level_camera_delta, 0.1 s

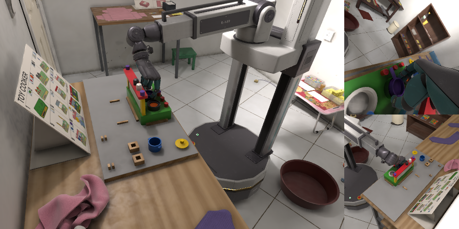R -75 535 839, -17 97 -18, 75 1 -66, 44, tips 15 13 122, 24 72 123, 7 72 123, -8 28 65, -17 31 56. Base. Camera 1473, 2 61 79, 100 -4 0

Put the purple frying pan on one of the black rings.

R500497500500500500509t500495500i500508500m500507500r500500501l500500501 B500500500
